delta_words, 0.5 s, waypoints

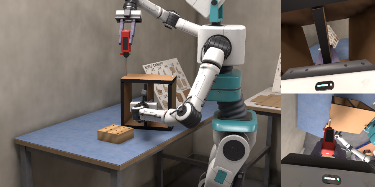R -75 178 2073, -11 86 -49, 98 0 -21, 42. L 47 478 2078, 22 0 98, 98 0 -22, 18. Base. Camera 605, 0 21 98, 100 0 0

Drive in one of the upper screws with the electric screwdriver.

R left 1 down 3 cw 2 close 9 L right 0 tipaway 0 close 18 B500500500
